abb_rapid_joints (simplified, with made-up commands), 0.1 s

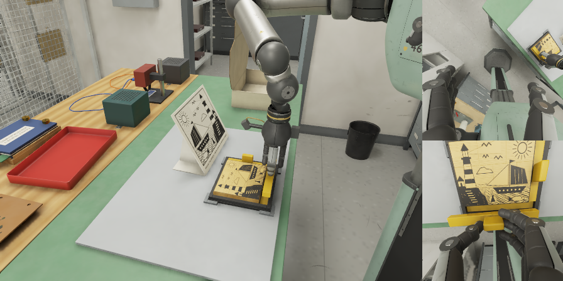R joints 83 58 -113 138 -73 -24 -64, 307 -245 108, 2 0 -100, -62 -78 -1, 32, tips 0 -23 145, 23 19 145, 0 26 147, -23 18 145. L joints 155 36 -100 130 -75 58 -83, 311 126 523, 0 0 -100, 0 -100 0, 126, tips 0 76 145, 23 -74 147, 0 -74 147, -23 -74 147. Torso joints 903. Base. Camera 728 335 611, -32 -79 -52, -92 38 -1
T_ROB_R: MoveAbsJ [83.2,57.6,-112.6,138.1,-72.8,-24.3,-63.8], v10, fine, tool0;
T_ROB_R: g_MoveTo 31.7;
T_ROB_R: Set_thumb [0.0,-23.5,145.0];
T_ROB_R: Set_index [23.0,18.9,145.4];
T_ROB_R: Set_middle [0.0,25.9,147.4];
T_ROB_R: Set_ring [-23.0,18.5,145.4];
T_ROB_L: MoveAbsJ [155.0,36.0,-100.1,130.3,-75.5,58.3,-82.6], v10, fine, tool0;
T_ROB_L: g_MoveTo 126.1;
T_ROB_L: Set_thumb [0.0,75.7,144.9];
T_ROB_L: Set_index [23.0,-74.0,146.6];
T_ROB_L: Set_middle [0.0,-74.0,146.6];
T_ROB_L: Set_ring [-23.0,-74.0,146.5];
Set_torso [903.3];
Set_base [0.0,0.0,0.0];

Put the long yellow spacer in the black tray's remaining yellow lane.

T_ROB_R: MoveAbsJ [80.3,58.1,-114.7,138.5,-70.8,-28.1,-64.2], v200, fine, tool0;
T_ROB_R: g_MoveTo 16.8;
T_ROB_R: Set_thumb [0.0,-19.4,144.1];
T_ROB_R: Set_index [23.0,19.4,146.2];
T_ROB_R: Set_middle [0.0,17.3,145.2];
T_ROB_R: Set_ring [-23.0,19.2,146.2];
T_ROB_L: MoveAbsJ [154.9,36.0,-100.2,130.3,-75.5,58.1,-82.6], v10, fine, tool0;
Set_base [0.1,0.0,0.0];
